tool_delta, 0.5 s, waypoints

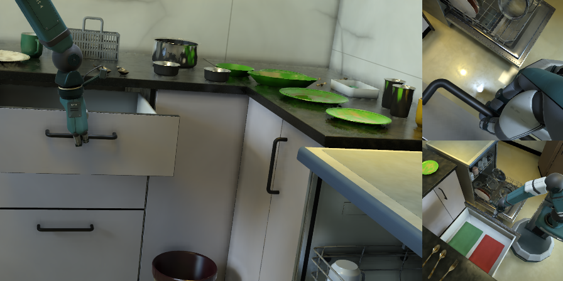R -293 474 1639, 2 73 68, 20 66 -72, 0, tips 15 41 123, 22 49 125, 5 46 122. Camera 1232, 3 26 97, 99 -12 0

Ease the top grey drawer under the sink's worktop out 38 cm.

R502501495500500500501t500497500i501502500m500502500
